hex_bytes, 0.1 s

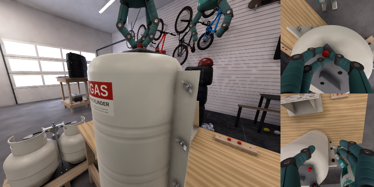R 250 -141 391, 0 100 1, 68 1 -74, 59, tips 0 -39 146, 12 37 147, -12 38 147. L -5 -81 278, 4 100 3, -100 4 3, 2, tips 0 13 144, 12 -18 147, -12 5 140. Base. Head -10 12. Camera 1061, 0 21 98, 100 0 0

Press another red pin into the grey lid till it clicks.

8008008008008008008718008008008008008008008008008058067F67E480F802DAE80080080080080F8008007DA80B800800800800800
